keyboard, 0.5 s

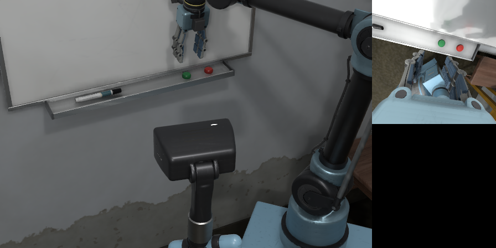R 21 912 1660, -8 99 14, 90 1 44, 56. Camera 1970, 1 58 81, 100 -1 0

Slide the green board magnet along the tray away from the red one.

> f29 w32
